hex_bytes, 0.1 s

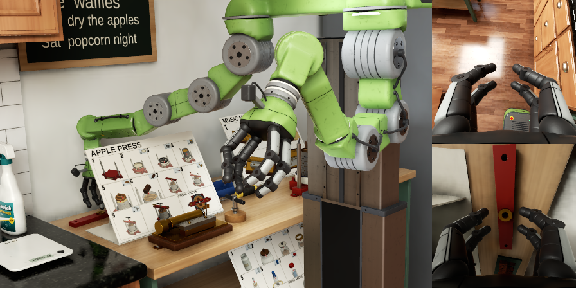R -411 543 1872, 6 100 -5, -75 8 65, 51, tips 18 -34 146, 18 34 146, -18 34 146, -18 -33 146. L 38 238 909, -42 78 -46, -73 2 68, 27, tips 18 22 146, 18 -21 146, -18 -21 146, -18 21 147. Base. Camera 592, -1 19 98, 100 4 0

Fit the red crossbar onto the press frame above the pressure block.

80280885180D7F480297C800800800800800800800800800800800800800800800800800800CA3800800800800800800800800800800800800800800800
